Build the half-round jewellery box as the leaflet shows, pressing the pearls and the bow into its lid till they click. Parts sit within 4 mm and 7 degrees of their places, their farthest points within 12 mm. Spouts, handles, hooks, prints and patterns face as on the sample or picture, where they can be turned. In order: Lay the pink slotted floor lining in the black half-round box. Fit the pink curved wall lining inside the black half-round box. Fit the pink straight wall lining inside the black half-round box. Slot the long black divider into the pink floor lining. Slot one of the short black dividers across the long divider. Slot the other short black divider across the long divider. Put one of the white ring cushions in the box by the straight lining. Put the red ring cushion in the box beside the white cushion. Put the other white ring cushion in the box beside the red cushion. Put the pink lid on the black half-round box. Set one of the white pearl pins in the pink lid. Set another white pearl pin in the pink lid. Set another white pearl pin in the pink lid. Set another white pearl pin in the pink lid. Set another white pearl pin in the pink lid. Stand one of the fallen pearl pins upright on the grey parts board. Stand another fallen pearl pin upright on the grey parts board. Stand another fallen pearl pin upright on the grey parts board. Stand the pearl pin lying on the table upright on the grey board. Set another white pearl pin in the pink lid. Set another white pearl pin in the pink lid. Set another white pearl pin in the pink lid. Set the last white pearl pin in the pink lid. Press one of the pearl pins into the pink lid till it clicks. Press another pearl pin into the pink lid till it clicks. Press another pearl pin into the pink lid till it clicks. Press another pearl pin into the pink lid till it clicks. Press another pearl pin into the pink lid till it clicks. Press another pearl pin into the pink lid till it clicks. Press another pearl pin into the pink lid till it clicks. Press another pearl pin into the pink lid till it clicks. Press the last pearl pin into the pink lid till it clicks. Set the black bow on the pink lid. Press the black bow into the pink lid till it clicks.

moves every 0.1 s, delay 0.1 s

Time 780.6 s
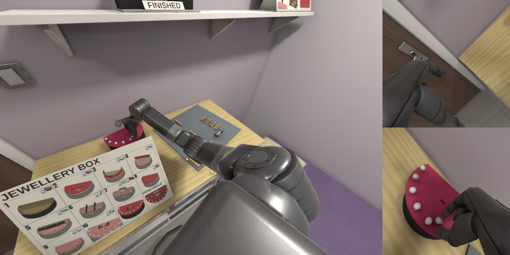C544 R420631370501600495416504554009t515529624i515564625m507543574r491540566l479539560e508606329 L317586270501600499535499407096t515513623i523396625m506394626r490460566l479461559e380556198 E453543

R499503496505499496500
R500502498502500498500
R501501499501500499500
hold
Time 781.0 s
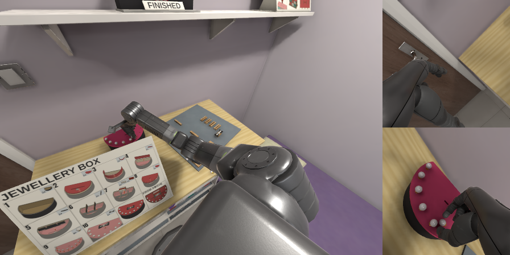C544 R419632369507600501416505554009t515529624i515564625m507543574r490540566l479539560e507606328 L317585270501600499535499407096t515513623i523396625m506394626r490460566l479461559e380556198 E453543

hold
hold
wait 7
Ri499501501
hold
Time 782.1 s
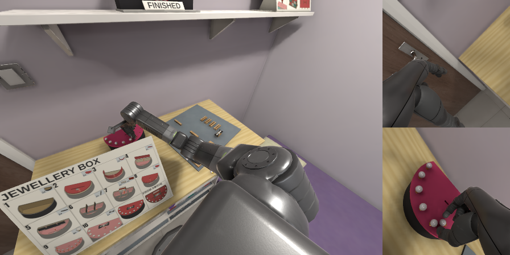C544 R419632368507600502416505554009t515529624i515564625m507543574r491540566l479539560e506606328 L317586270501600499535499407096t515513623i523396625m506394626r490460566l479461559e380556199 E453543

hold
hold
hold
hold
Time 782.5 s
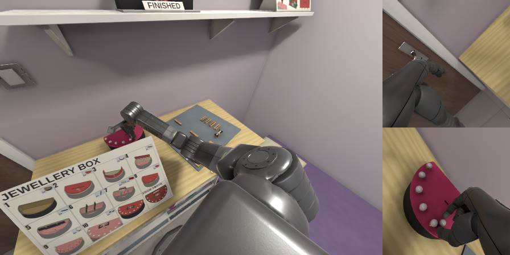C544 R419632368507600502416505554009t515529624i515564626m507543574r491540566l479539560e506606328 L317586270501600499535499407096t515513623i523396625m506394626r490460566l479461559e379556199 E453543

hold
Ri499502500
hold
hold
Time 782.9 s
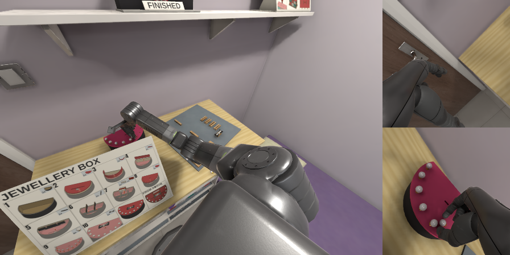C544 R419632368507600502416505554009t515529624i515564626m507543574r491540566l479539560e506606328 L317586270501600499535499407096t515513623i523396625m506394626r490460566l479461559e379556199 E453543

Ri499502499
hold
hold
R501500500
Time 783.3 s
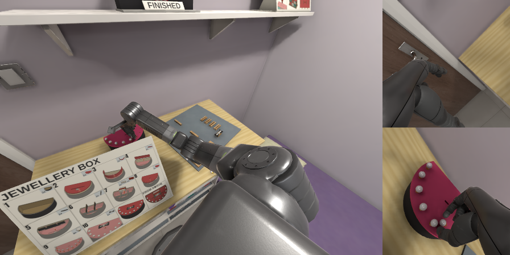C544 R419632368507600502416505554009t515529624i515564625m507543574r491540566l479539560e506606328 L317586270501600499535499407096t515513623i523396625m506394626r490460566l479461559e380556199 E453543

hold
R501500500i499501501
hold
hold
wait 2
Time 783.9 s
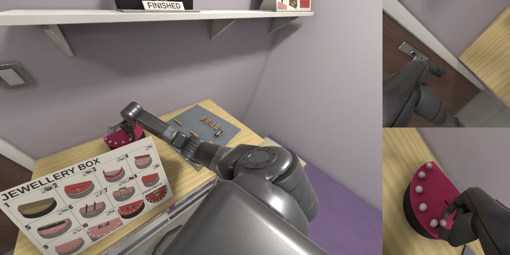C544 R419632369507600502416505554009t515529624i515564625m507543574r491540566l479539560e506606328 L316585270501600499536499407096t515513623i523396625m506394626r490460566l479461559e379556199 E453543

Rt500502500i500500501
Rt500505500i500496500
Rt500502500i500499500
Rt500507498i501493498m500500498r500500498l500501499
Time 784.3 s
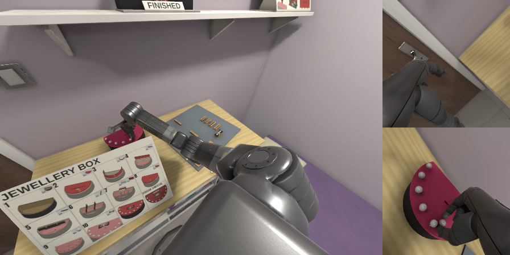C544 R419632369507600502416505554006t515532624i515563626m507543574r491540566l479539560e506606328 L316586270501600499536499407096t515513623i523396625m506394626r490460566l479461559e379556199 E453543

Rt501509497i502491497m500500497r500500497l501500497
Rt501508498m500500497l501500497
Ri501493498m500500497r500500497l501500497
Rm500500497r500500497l500500497
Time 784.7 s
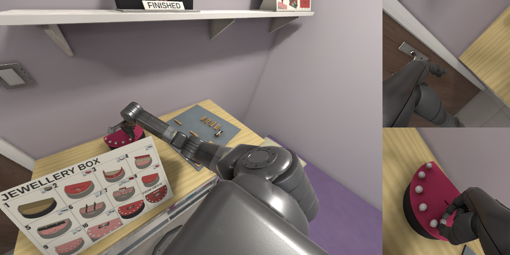C544 R419632368507600502416505554001t515535623i516560625m507543571r491540563l479539557e506606328 L317585270501600499535499407096t515513623i523396625m506394626r490460566l479461559e380556198 E453543

Rm500500497
Rm500500497r499500497l500500498
Rm500500497l500501498
Rm500500497r500501497l500501498
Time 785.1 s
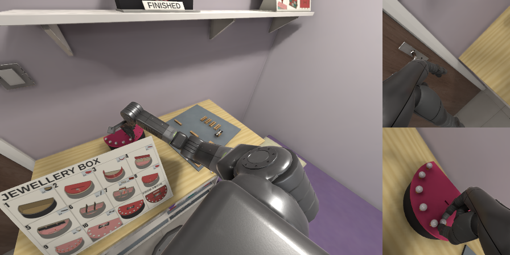C544 R419632368507600502416505554001t515535624i516559625m507543567r490540560l479539554e506606328 L317586270501600499535499407096t515513623i523396625m506394626r490460566l479461559e380556199 E453543

hold
Rm500500497r500501498l500501498
hold
R501497500
R502495500m499502499r500502499l500501499
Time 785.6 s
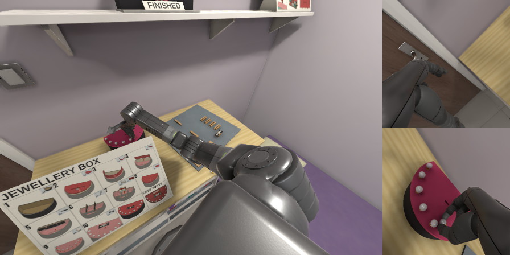C544 R419632368507600502416505554001t515535624i516559625m507544564r490541557l478541551e506606328 L317586270501600499536499407096t515513623i523396625m506394626r490460566l479461559e380556199 E453543

R501492500
R501491501
hold
R501496500
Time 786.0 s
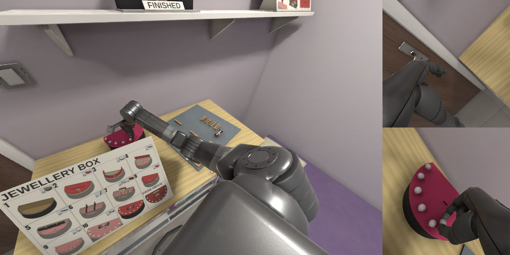C544 R419630368507600502416505554002t515535624i516559625m506545563r490543556l478542550e506605329 L317585270501600499535499407096t515513623i523396625m506394626r490460566l479461559e380556198 E453543

hold
hold
hold
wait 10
R503499500498502503500
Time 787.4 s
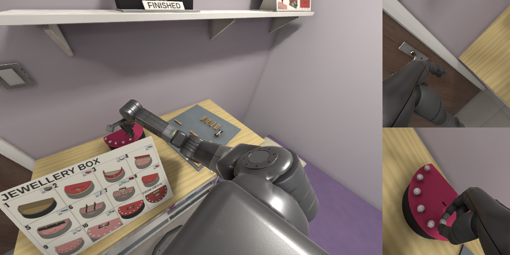C544 R419630368507600502416505554002t515535624i516559625m506545563r490543556l478542550e506605329 L317585270501600499535499407096t515513623i523396625m506394626r490460566l479461559e380556198 E453543

R504498501496505506500
R505498502493508509500
R505497502492510512500
R506498502491511514500
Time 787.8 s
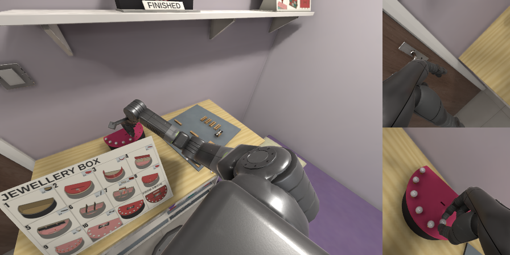C544 R420629369498600495420502560002t515535624i516559625m506545563r490543556l478542550e508607328 L317585270501600499535499407096t515513623i523396625m506394626r490460566l479461559e380556198 E453543

R507498502491511514500
R507498502492511514500
R507498502492511515500
R506498501493511515500
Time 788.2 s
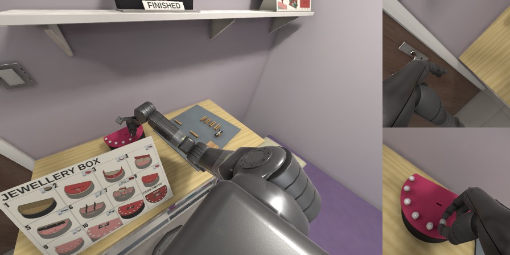C544 R421629369477596485431495572002t515535624i516559625m506545563r490543556l478542550e513612324 L317585270501600499535499407096t515513623i523396625m506394626r490460566l479461559e379556198 E453543

R506498500493511515500
R506499500493511515500
R507500501493512515500
R507501501493512514500
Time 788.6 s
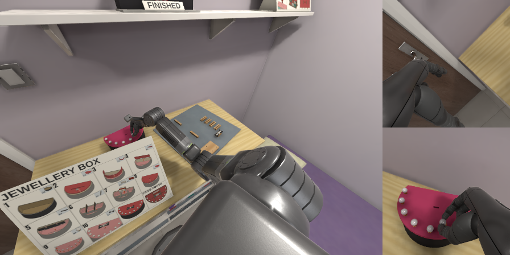C544 R423628369454587480445490583002t515535624i516559625m506545563r490543556l478542550e517619318 L317585270501600499535499407096t515513623i523396625m506394626r490460566l479461559e379556199 E453543

R506501501492511513500e507511485
R505502500491510513500e510508489
R505502500491510513500e510508488
R505502500492511513500e511508487
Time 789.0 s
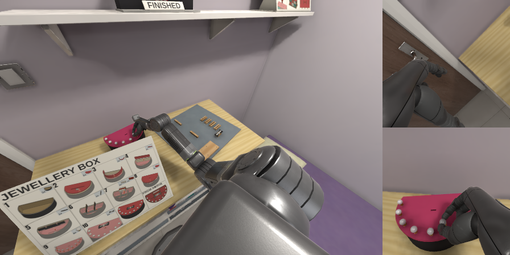C544 R424628370436574479460491591002t515535624i516559625m506545563r490543556l478542550e521624312 L316585270501600499535499407096t515513623i523396625m506394626r490460566l479461559e379556199 E453543

R505502500492511513500e512508488
R506503500493510514500e513507489
R506503500494510514500e513507487
R505503500495511514500e511507486
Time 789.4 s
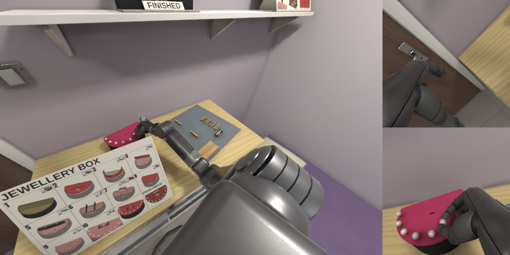C544 R425629370421558483476496597002t515535624i516559625m506545563r490543556l478542550e526627307 L316586270501600499535499407096t515513623i523396625m506394626r490460566l479461559e379556199 E453543

R504502499495510514500e508507485
R504503499496508511500e506505488
R503504500498505507500e505503492
R502503500500503504500e505501498
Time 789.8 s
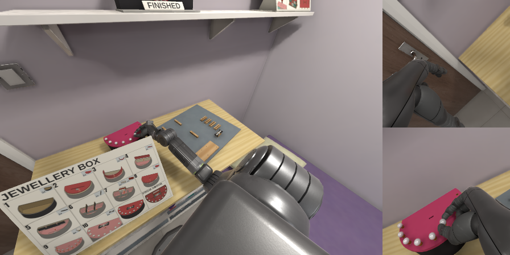C544 R426630370410543490489499599002t515535624i516559625m506545563r490543556l478542550e530630301 L316586270501600499535499407096t515513623i523396625m506394626r490460566l479461559e379556199 E453543

R501501500500501502500
hold
R501499500
hold
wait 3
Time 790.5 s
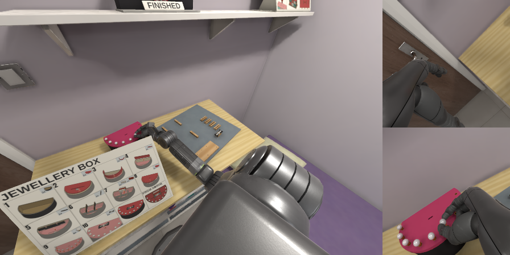C544 R426631370409541492490499600002t515535624i516559625m506545563r490543556l478542550e531630301 L316585270501600499535499407096t515513623i523396625m506394626r490460566l479461559e379556199 E453543

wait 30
Rt502507498i501495499r499501500
hold
hold
Rt501507498i501493498
hold
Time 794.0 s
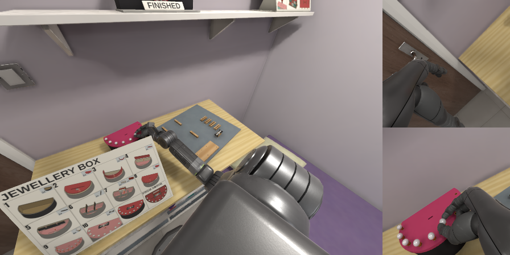C544 R426631370409541492490499600002t516536624i516560625m506545563r490543556l478542550e531630301 L316585270501600499535499407096t515513623i523396625m506394626r490460566l479461559e379556199 E453543

hold
Rt500505498i500494498l500500501
Rt500502499i500496499m500499502r500499501l501500502
Ri500497499m500499503r500499503l501499503
Rm500499504r500499503
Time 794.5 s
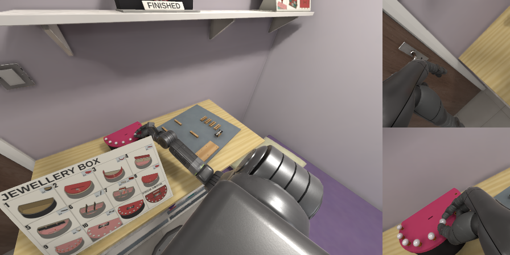C544 R426631370409541492490499600002t516535623i516560625m506545563r490543556l478542551e531630301 L316585270501600499535499407096t515513623i523396625m506394626r490460566l479461559e379556199 E453543

Rr500499502
hold
hold
hold
Rt500503500m500500501r500500501l500500501
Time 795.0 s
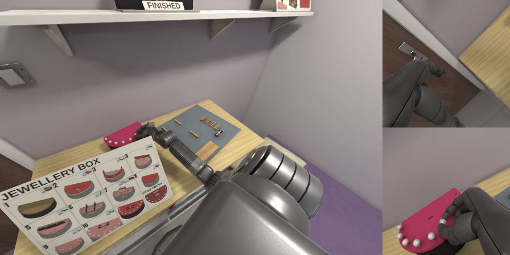C544 R426631370409541492490499600002t516535623i516560625m506544567r490542559l478541553e531630301 L316585270501600499535499407096t515513623i523396625m506394626r490460566l479461559e379556199 E453543

hold
hold
R502500500
R502501500
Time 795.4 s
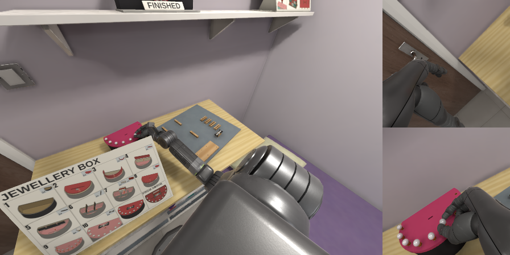C544 R426631370409541492490499600002t516535624i516560625m506544567r490542560l478541554e531630301 L316585270501600499535499407096t515513623i523396625m506394626r490460566l479461559e379556199 E453543

R502502500
R502502500
R501502500
hold
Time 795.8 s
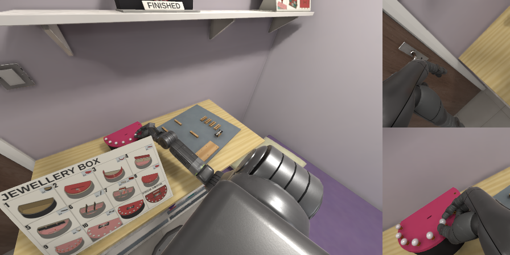C544 R426632370409541492490499600002t516535624i516560625m506544567r490542560l478541554e532630301 L316585270501600499535499407096t515513623i523396625m506394626r490460566l479461559e379556199 E453543

hold
hold
hold
hold
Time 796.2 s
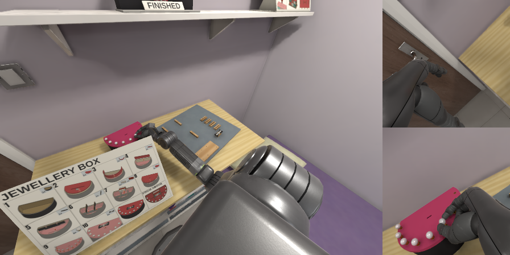C544 R426632371409541492490499600002t516535624i516560625m506544567r490542560l478541554e532630301 L316586270501600499535499407096t515513623i523396625m506394626r490460566l479461559e379556199 E453543

hold
Rt498503499m500500501
hold
hold
hold
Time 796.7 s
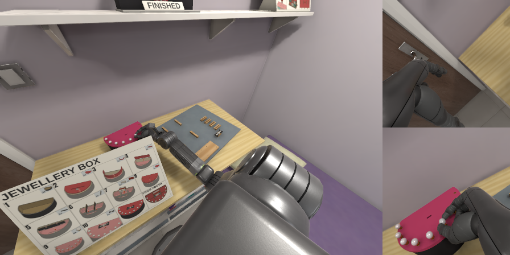C544 R426632371409541492490499600002t516535624i516560625m506544568r490542560l478541554e532630301 L316586270501600499535499407096t515513623i523396625m506394626r490460566l479461559e379556199 E453543

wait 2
Rt499504499i501496499
Ri501495499m500500499
Rt499505499i501494499r500500499l501500499
Rm500500498
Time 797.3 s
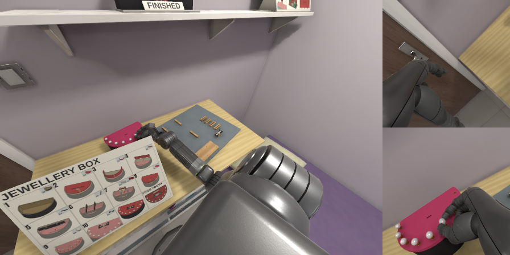C544 R426632370409541492490499600001t515535624i516560625m506544568r490542560l478541554e532630301 L316586270501600499535499407096t515513623i523396625m506394626r490460566l479461559e379556199 E453543

Rt499506498r500500498
Rt499505498
Ri500496499
Rt499503499i500497499m500500501r500500501
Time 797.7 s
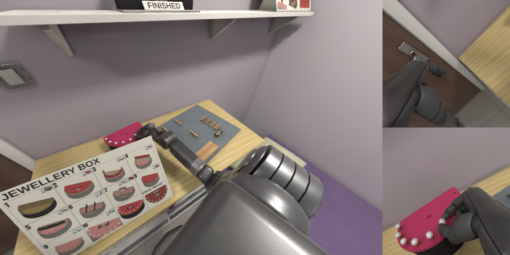C544 R426632370409541492490499600001t515536624i516559625m506544566r490542559l479541553e532630301 L316586270501600499535499407096t515513623i523396625m506394626r490460566l479461559e379556199 E453543

Rt500502499m500500502l500500501
Ri500498499r500499502l500499502
Ri501497499m500500502r500499502
Rt500504499i501496499
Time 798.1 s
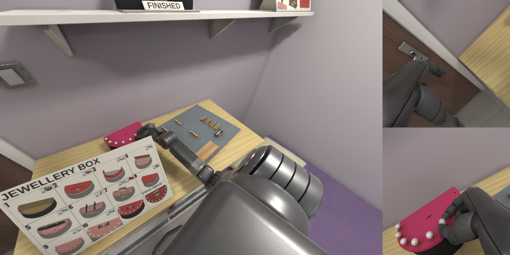C544 R426632370409541492490499600002t515535624i516560625m506544568r490541560l478540555e532630301 L316586270501600499535499407096t515513623i523396625m506394626r490460566l479461559e379556199 E453543

hold
Ri500496499
Rr500500499
hold
hold
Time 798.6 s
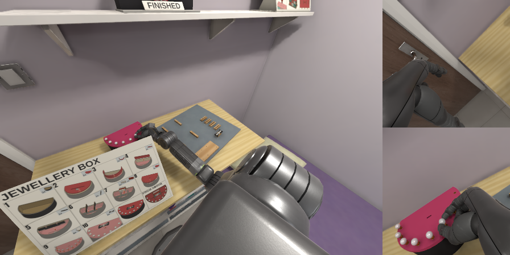C544 R426632370409541492490499600001t515535624i516560625m506544569r490541561l478540555e532630301 L316585270501600499535499407096t515513623i523396625m506394626r490460566l479461559e379556199 E453543

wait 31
R502499500
R502498500
hold
R501497500
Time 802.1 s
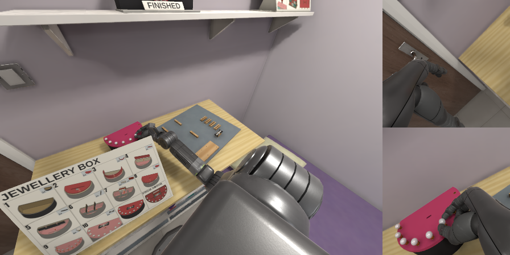C544 R426632370409541492490499600001t515535624i516560625m506544569r490541560l478540555e532630301 L316586270501600499535499407096t515513623i523396625m506394626r490460566l479461559e379556199 E453543

hold
hold
hold
hold
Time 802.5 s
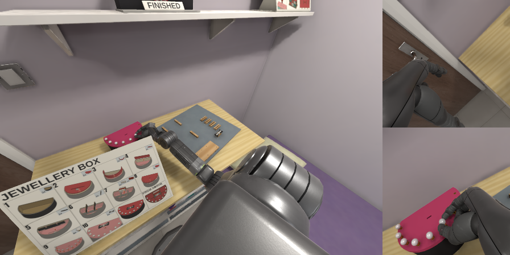C544 R426631370409541492490499600001t515535624i516560625m506544569r490541560l478540555e532630301 L316585270501600499535499407096t515513623i523396625m506394626r490460566l479461559e379556199 E453543

hold
hold
hold
Rt501503500m500500499
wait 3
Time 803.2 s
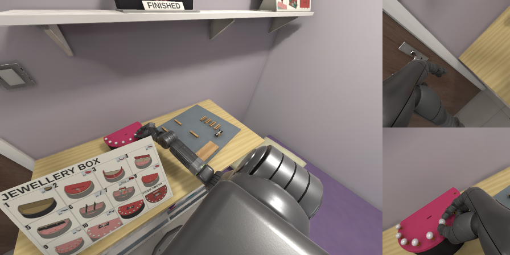C544 R426631370409541492490499600002t515535624i516559625m506544568r490541560l478540555e532630301 L316585270501600499535499407096t515513623i523396625m506394626r490460566l479461559e379556199 E453543

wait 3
Ri500497499m500500501
Rt500502499i500498499r500500501
R501500500m500500502l501500501
Ri500498500r500500502
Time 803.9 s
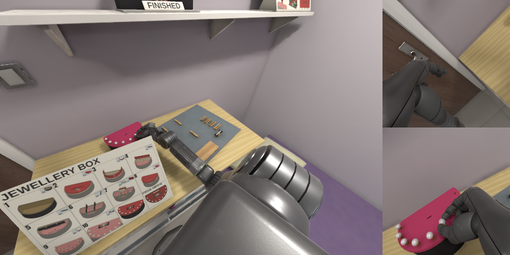C544 R426631370409541492490499600002t515535624i516559625m507544568r490541561l478540555e532630301 L316585270501600499535499407096t515513623i523396625m506394626r490460566l479461559e379556199 E453543

R501501500t501504499i501496499
Rr499500500
Rm500500499r500500499l500501499
Rt500504499
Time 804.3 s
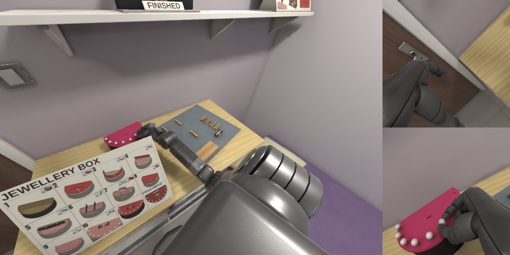C544 R426632371409541492490499600002t516535624i516559625m507544570r490541562l479539556e532630301 L316585270501600499535499407096t515513623i523396625m506394626r490460566l479461559e379556199 E453543

hold
Rm500500499
hold
hold
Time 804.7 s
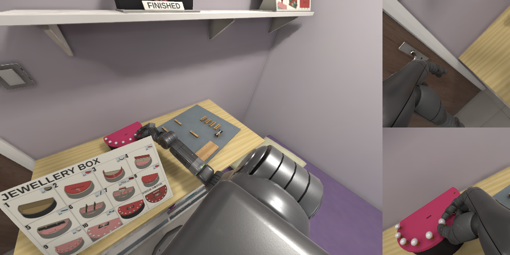C544 R426632371409541492490499600002t516535624i516559625m507544568r490541561l479540555e532630301 L316586270501600499535499407096t515513623i523396625m506394626r490460566l479461559e379556199 E453543

hold
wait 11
R502500499
hold
hold
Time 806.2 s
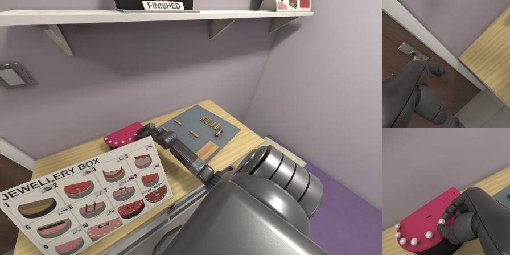C544 R427632370409541492490499600002t516535624i516559625m507544568r490541561l479540555e532630301 L316586270501600499535499407096t515513623i523396625m506394626r490460566l479461559e379556199 E453543

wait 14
R501498500
hold
R502497500
hold
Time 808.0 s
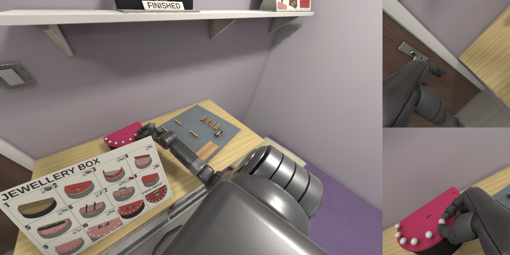C544 R427632370409541492490499600002t516535624i516559625m507544568r490541561l479540555e532630301 L316586270501600499535499407096t515513623i523396625m506394626r490460566l479461559e379556199 E453543

hold
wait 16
R502500500
hold
R501501500
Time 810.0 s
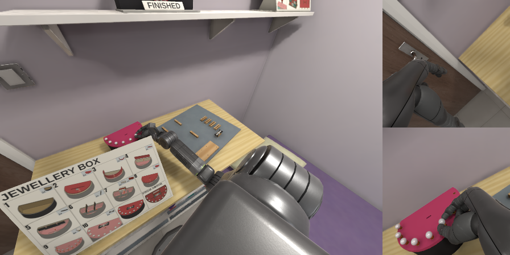C544 R427632370409541492490499600002t516535624i516559625m507544568r490541561l479540555e532630301 L316585270501600499535499407096t515513623i523396625m506394626r490460566l479461559e379556199 E453543

hold
R501500500
hold
hold
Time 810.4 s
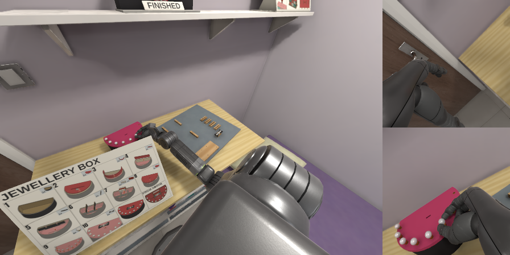C544 R427632370409541492490499600002t516535624i516559625m507544568r490541561l479540555e532630301 L316585270501600499536499407096t515513623i523396625m506394626r490460566l479461559e379556199 E453543

R501500500
hold
hold
hold
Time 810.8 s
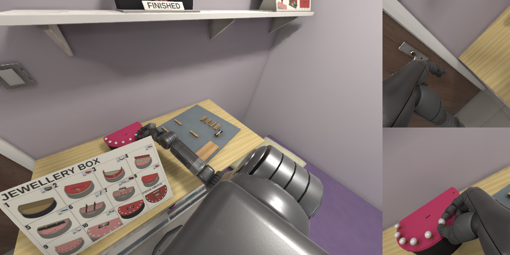C544 R427632371409541492490499600002t516535624i516559625m507544568r490541561l479540555e533630301 L316586270501600499535499407096t515513623i523396625m506394626r490460566l479461559e379556199 E453543

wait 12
R501499500
R501498500
hold
R500498499
hold
hold
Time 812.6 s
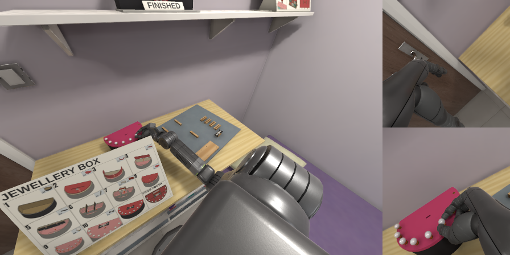C544 R427632370409541492490499600002t516535624i516559625m507544568r490541561l479540555e532630301 L316586270501600499535499407096t515513623i523396625m506394626r490460566l479461559e379556199 E453543

R501499500
hold
hold
hold
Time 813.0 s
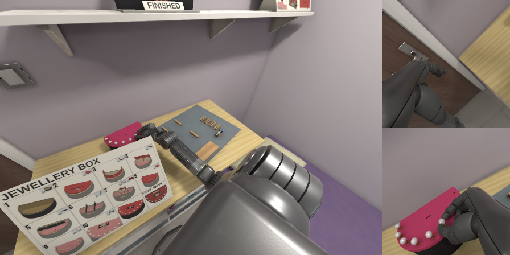C544 R427632370409541492490499600002t515535624i516559625m507544568r490541561l479540555e532630301 L316585270501600499535499407096t515513623i523396625m506394626r490460566l479461559e379556199 E453543

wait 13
R501500500
hold
hold
R501500500
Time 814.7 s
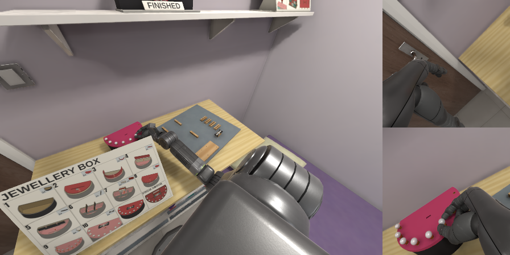C544 R427632370409541492490499600002t516535624i516559625m507544568r490541561l479540555e532630301 L316585270501600499535499407096t515513623i523396625m506394626r490460566l479461559e379556199 E453543

hold
hold
R501500500
hold
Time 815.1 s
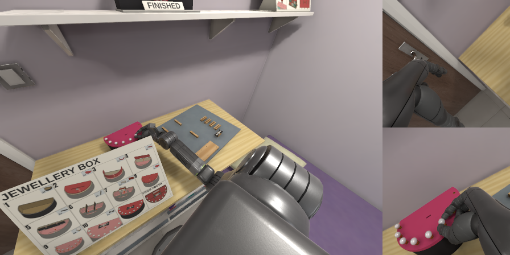C544 R427632370409541492490499600002t516535624i516559625m507544568r490541561l479540555e532630301 L316586270501600499535499407096t515513623i523396625m506394626r490460566l479461559e379556199 E453543

hold
hold
Rt501506498r500501499l500500499
Ri500496499m500500499r500501498
Rt500505499m500500498
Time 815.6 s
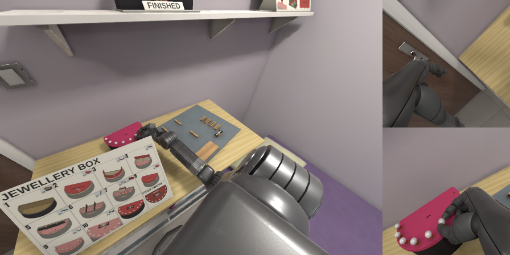C544 R427632370409541492490499600001t516535624i516559625m507544568r490541561l478540555e532630301 L316586270501600499535499407096t515513623i523396625m506394626r490460566l479461559e379556199 E453543

Rt500503499i500496499m500500499
hold
Rt499504499
Rt499504499m500500501r500500501
